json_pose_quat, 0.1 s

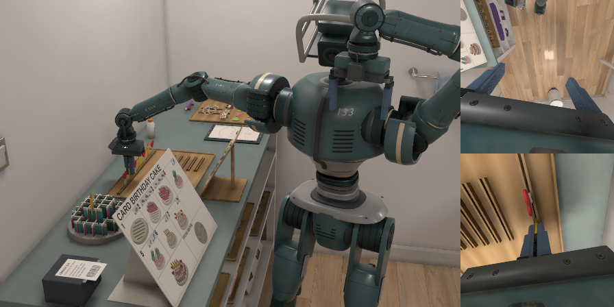R 67 -770 43, -1 0 -100, 32 -95 -1, 3. L 314 161 540, 0 0 -100, 0 100 0, 110. Base. Camera 1517 575 1001, -77 -48 -42, -53 85 -1
{"right": {"position": [0.067, -0.770, 0.043], "rotation": [0.003, -0.986, -0.164, 0.005], "gripper": 0.003}, "left": {"position": [0.314, 0.161, 0.540], "rotation": [0.000, -0.001, 1.000, -0.001], "gripper": 0.110}, "base": [0.000, 0.000, 0.000]}

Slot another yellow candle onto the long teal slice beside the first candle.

{"right": {"gripper": 0.000}}
